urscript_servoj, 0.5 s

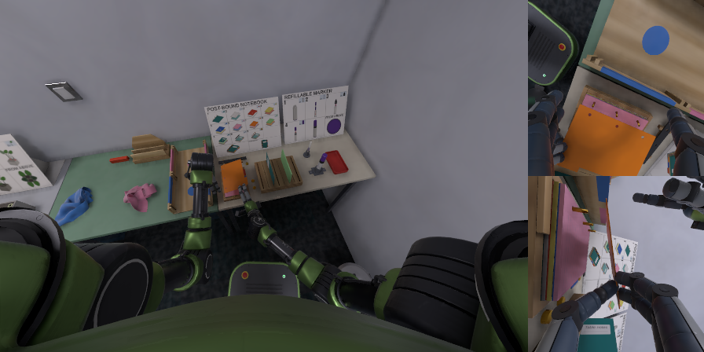R joints -49 -3 78 -53 -36 51, 518 121 854, 90 43 10, -19 18 97, 0, tips 0 -5 144, 12 7 146, -12 7 146. L joints 2 4 109 -21 -78 -150, 532 279 901, 0 0 -100, 82 57 0, 126, tips 0 75 145, 12 -74 147, -12 -74 147. Torso joints 657. Base. Head 2 58. Camera 102 3 1648, 52 1 -85, 3 -100 0
servoj([-0.8572, -0.0510, 1.3685, -0.9290, -0.6279, 0.8862]) # right
rq_move(255) # right
set_thumb([0.000, -0.005, 0.144]) # right
set_index([0.012, 0.007, 0.146]) # right
set_middle([-0.012, 0.007, 0.146]) # right
servoj([0.0436, 0.0641, 1.9043, -0.3612, -1.3625, -2.6104]) # left
rq_move(0) # left
set_thumb([0.000, 0.075, 0.145]) # left
set_index([0.012, -0.074, 0.147]) # left
set_middle([-0.012, -0.074, 0.147]) # left
set_torso([0.657])
set_base([0.000, 0.000, 0.0000])
set_head([0.0266, 1.0176])

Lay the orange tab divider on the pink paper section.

servoj([-0.8595, -0.0426, 1.3402, -0.9340, -0.6119, 0.9049]) # right
set_thumb([0.000, 0.023, 0.125]) # right
set_index([0.012, -0.017, 0.132]) # right
set_middle([-0.012, -0.017, 0.132]) # right
set_base([0.000, 0.000, 0.0002])
